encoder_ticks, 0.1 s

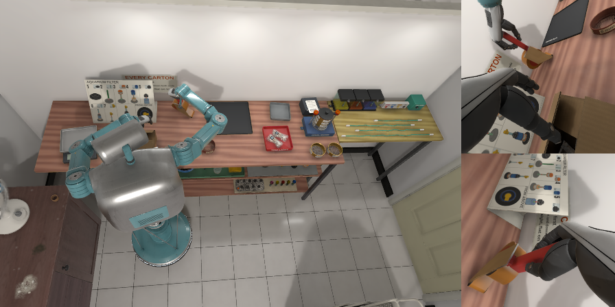R joints 63 59 -58 94 60 -59 -17, 571 -368 231, 24 -37 -90, 76 65 -6, 17, tips 17 30 124, 20 61 125, 4 63 125. L joints 64 5 -71 96 40 -76 25, 431 -110 200, 9 6 -99, -57 82 0, 91, tips 15 6 125, 21 -100 126, 4 -100 125. Torso joints 427. Base. Camera -650 -74 1734, 42 -26 -87, -38 -92 10
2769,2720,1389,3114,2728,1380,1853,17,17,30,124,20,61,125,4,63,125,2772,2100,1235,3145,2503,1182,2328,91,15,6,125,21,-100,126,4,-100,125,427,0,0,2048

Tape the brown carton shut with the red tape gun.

2838,2682,1417,2975,2870,1313,1734,2,18,57,114,20,43,118,4,52,119,2771,2098,1234,3144,2497,1180,2334,91,15,6,125,21,-100,126,4,-100,125,427,0,0,2048
